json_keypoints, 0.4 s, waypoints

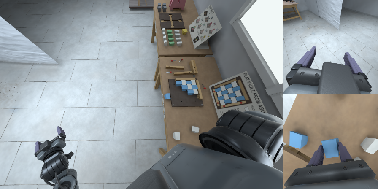R -198 -249 70, -1 0 -100, 28 -96 0, 48. L 485 392 356, 86 25 -44, 20 -97 -17, 94. Base. Head -36 69. Camera 205 -33 926, 29 -21 -93, -59 -81 0
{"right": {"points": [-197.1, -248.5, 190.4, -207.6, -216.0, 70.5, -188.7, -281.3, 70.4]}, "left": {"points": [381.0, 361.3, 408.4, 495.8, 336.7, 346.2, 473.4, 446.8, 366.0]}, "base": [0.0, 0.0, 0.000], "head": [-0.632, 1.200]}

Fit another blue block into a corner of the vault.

{"right": {"points": [-153.9, -301.6, 218.9, -152.9, -273.4, 98.7, -155.7, -331.3, 99.1]}, "left": {"points": [381.0, 361.0, 408.3, 495.8, 336.5, 346.1, 473.4, 446.6, 365.9]}, "base": [0.0, 0.1, 0.000]}
